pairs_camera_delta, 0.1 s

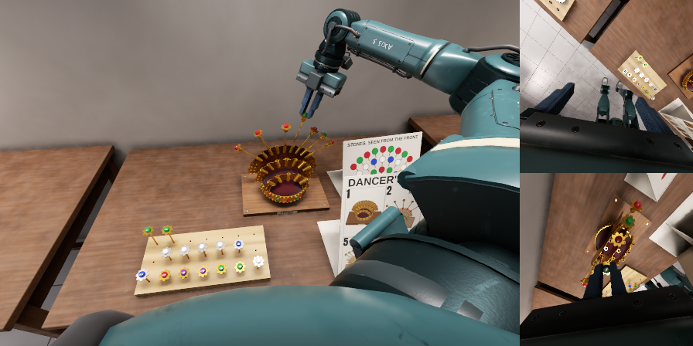R 134 -174 619, -22 70 68, 75 56 -33, 14. L -409 3 209, 0 70 72, 81 -42 41, 110. Base. Head -36 46. Camera 636, 0 -70 -72

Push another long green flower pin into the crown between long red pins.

R: position x=-1 y=+3 z=+5 rotation rx=-0.5 ry=+0.7 rz=-0.7 grip=-14 | head pan=+0.1 tilt=-0.1
